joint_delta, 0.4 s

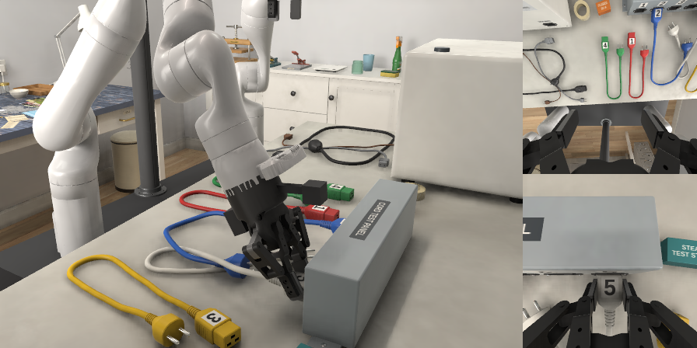R joints 23 35 53 111 -74 39 -101, 610 -413 56, 50 3 -87, 6 -100 0, 33. L joints 49 28 2 37 -1 116 132, 375 -29 376, 0 0 -100, 0 -100 0, 85. Camera 868 -933 414, -48 80 -34, 86 52 1

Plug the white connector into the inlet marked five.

R500500500500500500501516
